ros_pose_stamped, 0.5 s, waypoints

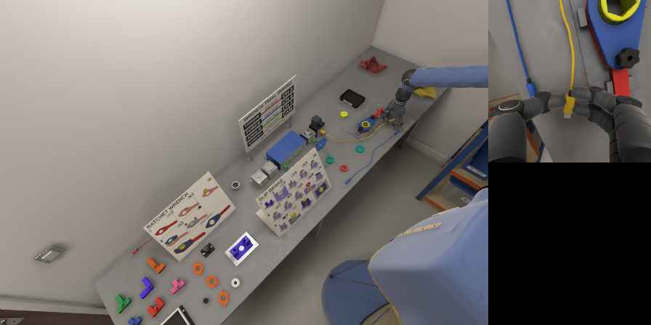R 745 -638 832, 0 -1 -100, 100 -9 0, 7, tips 0 -16 158, 15 12 159, -15 15 160. Base. Camera 139 513 2245, 51 -14 -85, -47 -87 -14
pose: {position: {x: 0.7452, y: -0.6379, z: 0.8319}, orientation: {x: 0.739, y: 0.674, z: -0.004, w: 0.007}}
gripper: {position: 0.0073}
thumb: {thumb_x: 0.0000, thumb_y: -0.0164, thumb_z: 0.1580}
index: {index_x: 0.0152, index_y: 0.0118, index_z: 0.1587}
middle: {middle_x: -0.0152, middle_y: 0.0149, middle_z: 0.1599}
base: {forward: 0.0000, left: 0.0000, turn_left: 0.000}

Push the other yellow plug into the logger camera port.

pose: {position: {x: 0.7454, y: -0.4946, z: 0.9588}, orientation: {x: 0.601, y: 0.800, z: -0.002, w: 0.004}}
gripper: {position: 0.0000}
thumb: {thumb_x: 0.0000, thumb_y: 0.0005, thumb_z: 0.1477}
index: {index_x: 0.0152, index_y: -0.0008, index_z: 0.1521}
middle: {middle_x: -0.0152, middle_y: -0.0010, middle_z: 0.1515}
